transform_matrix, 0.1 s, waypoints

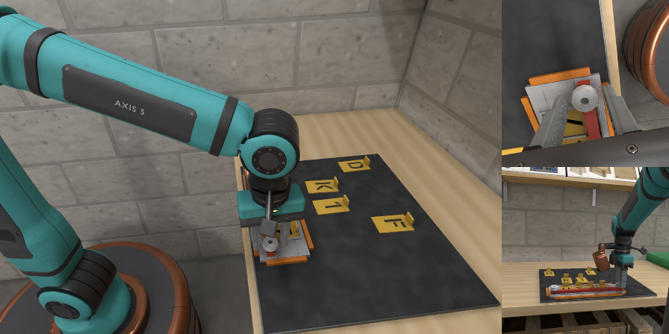R 539 67 51, 0 0 -100, -92 -38 0, 43. Camera 605 -293 507, -21 77 -60, 97 24 -3
matrix: 0.380 -0.925 0.003 0.539 -0.925 -0.380 0.001 0.067 0.000 -0.003 -1.000 0.051; gripper: 0.043

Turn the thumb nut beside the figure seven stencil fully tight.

matrix: 0.373 -0.928 0.002 0.539 -0.928 -0.373 0.001 0.067 -0.001 -0.002 -1.000 0.047
